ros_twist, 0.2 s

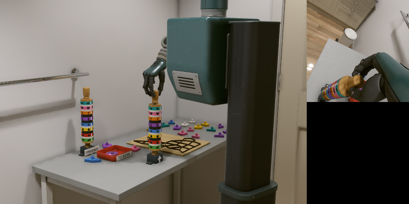R 556 -182 300, -1 -1 -100, -6 100 -1, 22, tips 15 29 124, 24 65 125, 6 66 125, -10 40 58, -21 40 52. Base. Camera -722 771 557, 79 -58 -18, -59 -81 0

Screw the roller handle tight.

twist: {linear: {x: 0.001, y: 0.000, z: 0.002}, angular: {x: -0.01, y: -0.03, z: -1.88}}
gripper: {position: 0.007}
thumb: {thumb_x: 0.000, thumb_y: 0.000, thumb_z: 0.000}
index: {index_x: 0.000, index_y: 0.000, index_z: 0.000}
middle: {middle_x: 0.000, middle_y: 0.000, middle_z: 0.000}
ring: {ring_x: 0.000, ring_y: 0.000, ring_z: 0.000}
little: {little_x: 0.000, little_y: 0.000, little_z: 0.000}
cmd_vel: {linear: {x: 0.000, y: 0.000}, angular: {z: 0.00}}
